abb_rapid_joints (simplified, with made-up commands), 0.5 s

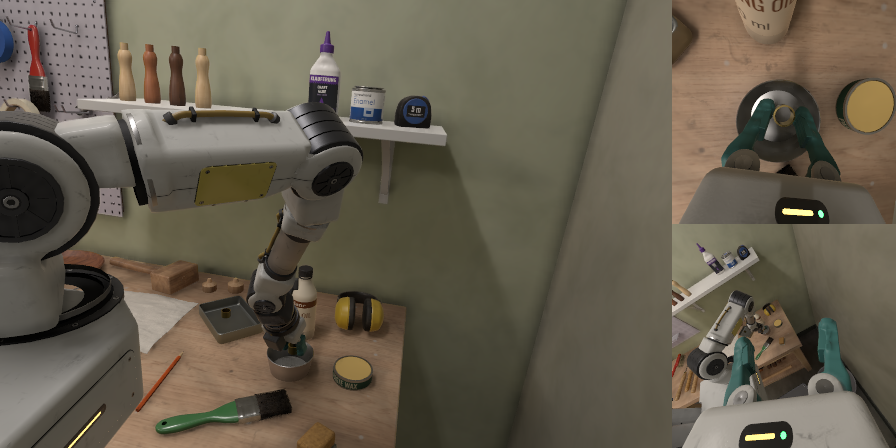R joints 73 85 138 120 137 -57 -4, 361 -58 647, 29 89 -34, 93 -34 -12, 72. L joints 37 80 -33 102 -33 -31 -113, 211 594 52, 17 47 -87, 94 -34 0, 21. Torso joints 893. Camera 338 -107 552, -8 95 -31, 99 11 8
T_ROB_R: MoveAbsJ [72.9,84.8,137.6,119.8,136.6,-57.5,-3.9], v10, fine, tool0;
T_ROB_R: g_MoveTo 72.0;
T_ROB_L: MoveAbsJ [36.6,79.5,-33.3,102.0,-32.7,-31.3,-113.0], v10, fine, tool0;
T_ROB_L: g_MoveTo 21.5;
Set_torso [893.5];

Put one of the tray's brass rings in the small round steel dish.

T_ROB_L: MoveAbsJ [37.5,85.5,-32.7,96.1,-30.3,-31.0,-112.9], v60, fine, tool0;
T_ROB_L: g_MoveTo 11.0;
